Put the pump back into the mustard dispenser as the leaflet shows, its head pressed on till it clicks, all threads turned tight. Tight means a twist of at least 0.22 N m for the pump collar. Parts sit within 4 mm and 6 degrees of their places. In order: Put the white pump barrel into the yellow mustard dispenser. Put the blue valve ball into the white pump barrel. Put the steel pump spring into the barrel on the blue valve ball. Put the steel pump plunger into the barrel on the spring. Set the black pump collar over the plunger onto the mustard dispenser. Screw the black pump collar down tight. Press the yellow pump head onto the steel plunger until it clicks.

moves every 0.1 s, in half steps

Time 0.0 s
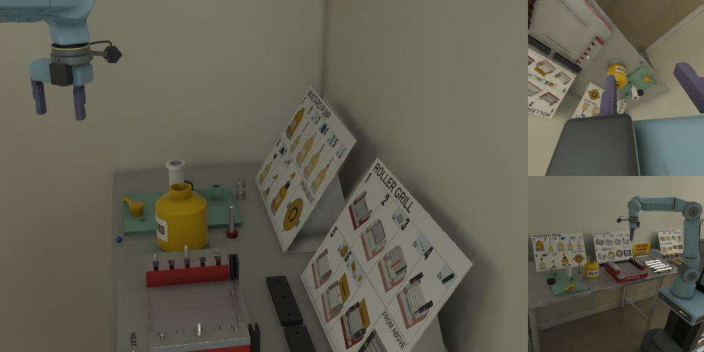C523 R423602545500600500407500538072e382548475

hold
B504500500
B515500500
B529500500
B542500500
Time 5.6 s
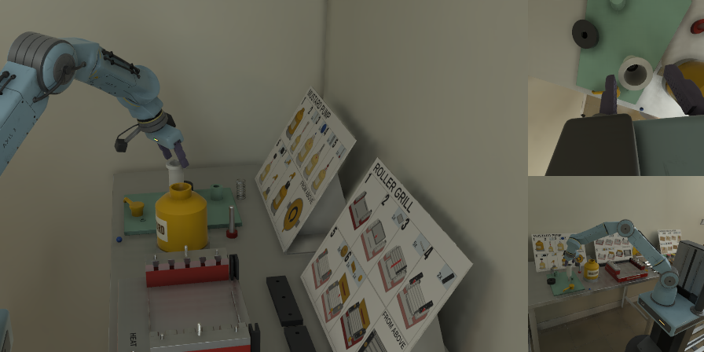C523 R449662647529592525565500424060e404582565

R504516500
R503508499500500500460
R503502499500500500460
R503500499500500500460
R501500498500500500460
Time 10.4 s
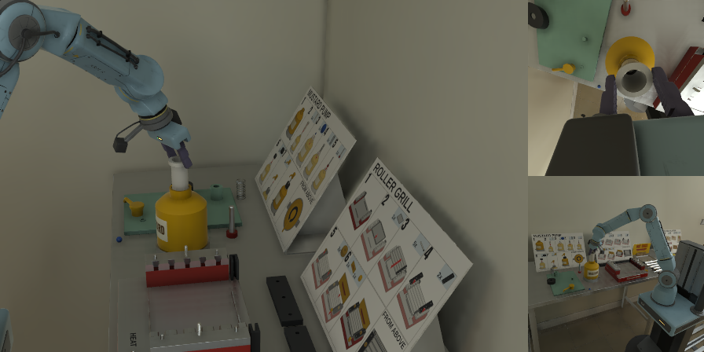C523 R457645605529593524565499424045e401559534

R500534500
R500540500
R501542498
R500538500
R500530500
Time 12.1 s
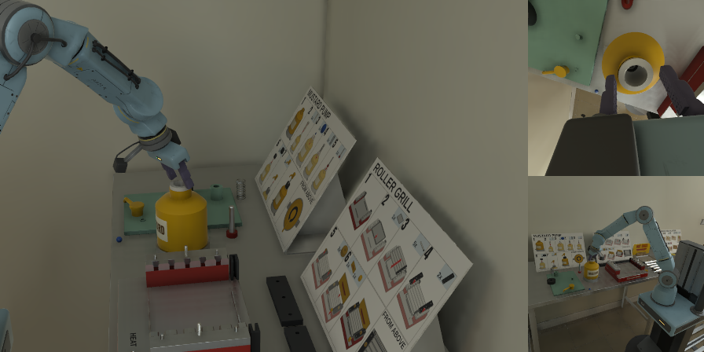C523 R455655605529593524565499424055e403561538

R455454508
R434472510499500502473
R420510513497500503500e469492506
R417542515497500503500
R419556514497500503500
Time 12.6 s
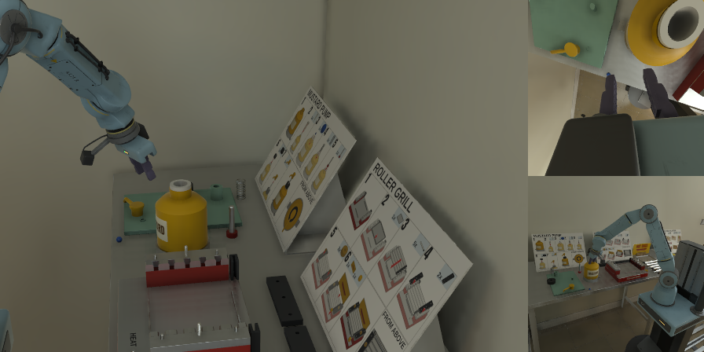C523 R436655608527594522565499424028e394558538

R426566513
R438576512498500504500
R450582509498500504500
R461586504
R470580504497500501500
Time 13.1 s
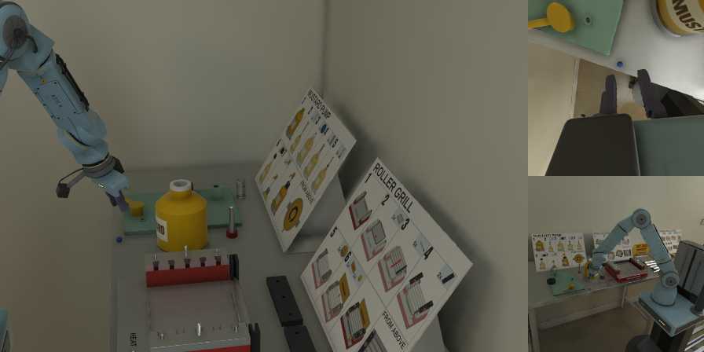C523 R421677611525595520565499424028e389564552

R479564504
R490540502499500502500
R496518500
R501506498
hold
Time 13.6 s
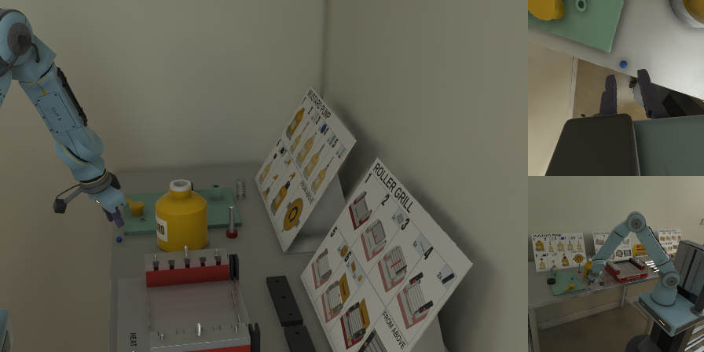C523 R419685611524595520565500424028e387569559

R500500500
hold
hold
R502514501
R504528502
R505540502
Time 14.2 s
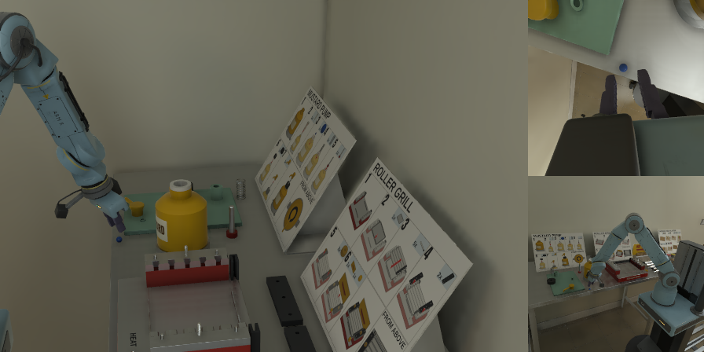C523 R420689611524595520565499424028e388571561

R507542503
R507538503
R504528502
R503516499
R503508499500500500472
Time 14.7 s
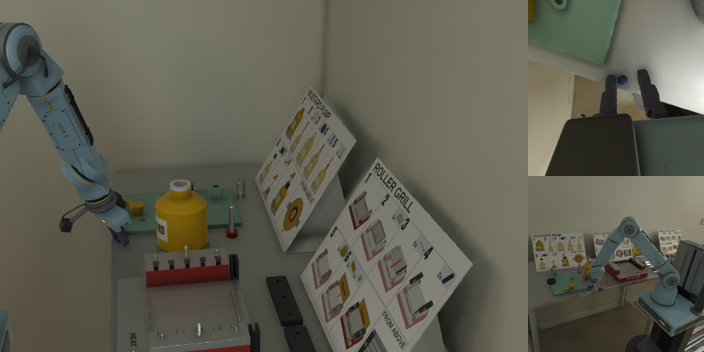C523 R421697612524595520565499424028e388577568

hold
hold
R500500500
hold
hold
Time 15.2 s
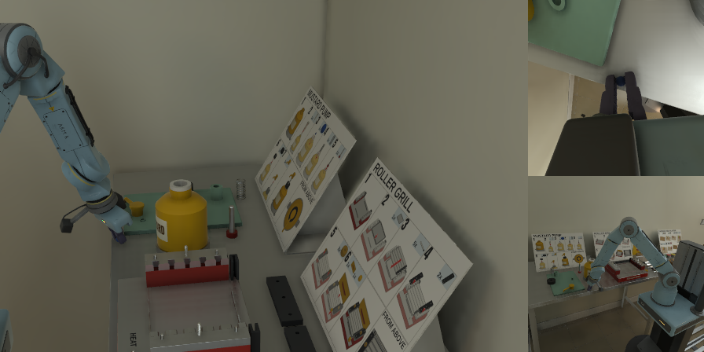C523 R421697612524595520565499424012e388577568

hold
hold
R500482500
R503462499500498500500
R506436496500496500500
